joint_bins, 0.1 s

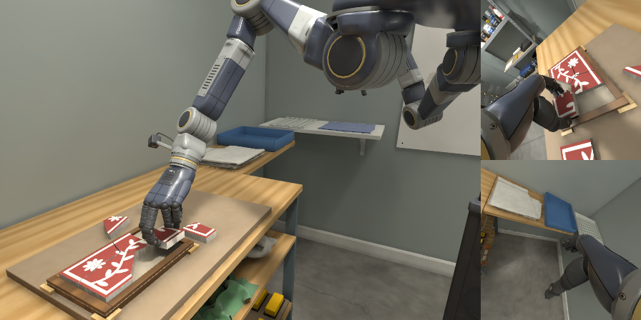R joints 43 62 -25 100 39 -114 8, 508 -326 1177, 0 0 -100, 100 0 0, 96, tips 15 -12 123, 21 106 124, 4 106 125, -13 107 122, -28 104 102. L joints 6 110 147 100 -15 22 -65, 309 496 931, 0 1 -100, 53 -85 -1, 53, tips 14 -12 124, 24 -80 125, 6 -79 125, -10 -43 56, -22 -41 51. Torso joints 655. Base. Camera -235 653 1253, 81 -51 -29, -54 -84 0

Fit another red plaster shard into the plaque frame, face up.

128 128 128 128 128 128 128 255 128 128 128 128 128 128 128 128 128 128 128 128 128 128 128 129 128 128 128 128 127 128 100 128 128 128 128 128 128 128 128 128 128 128 128 128 128 128 128 128 128 128
